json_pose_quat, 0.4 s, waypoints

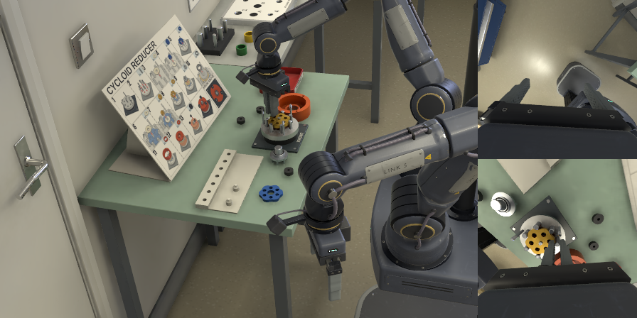R 497 -213 74, 0 0 -100, 86 -51 0, 10. L 202 461 200, 0 0 -100, 47 -88 0, 110. Base. Camera -10 1367 1186, 29 -74 -61, -95 -30 -9
{"right": {"position": [0.497, -0.213, 0.074], "rotation": [0.000, 0.869, 0.494, -0.001], "gripper": 0.010}, "left": {"position": [0.202, 0.461, 0.200], "rotation": [0.002, 0.970, 0.244, 0.001], "gripper": 0.110}, "base": [0.000, 0.000, 0.000]}

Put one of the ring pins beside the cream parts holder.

{"right": {"position": [0.497, -0.213, 0.079], "rotation": [0.001, 0.869, 0.494, -0.001], "gripper": 0.000}}
